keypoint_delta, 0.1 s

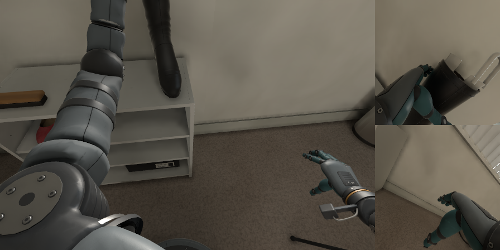R 397 526 242, 2 91 41, 5 -41 91, 96, tips 15 -12 123, 21 106 124, 4 106 125, -12 107 122, -28 104 102. L -107 24 673, 52 27 81, 84 3 -54, 96, tips 15 28 114, 21 -123 113, 4 -122 115, -12 -122 112, -29 -118 91. Camera 1032, 0 76 65, 100 0 0

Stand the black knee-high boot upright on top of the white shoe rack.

R500500500500500500500500500t500500500i500500500r500500500 L500500499t499501500i500502502m500500499r500500500l500500500
